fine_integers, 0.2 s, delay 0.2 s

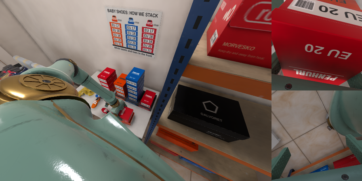R 26 -310 561, 0 0 -100, 1 100 0, 110. L 272 339 808, 14 -43 -89, 95 30 0, 98. Base. Head 41 50. Camera 87 51 1506, 48 42 -77, 65 -76 0
2623,-30982,56085,199,31403,78,11000,27158,33911,80838,16129,22060,-3874,9789,0,0,0,7139,8797

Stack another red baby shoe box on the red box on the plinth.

2599,-31003,56084,200,31402,79,11000,27145,33907,83706,16138,22052,-3876,9429,2,-16,0,7131,8798
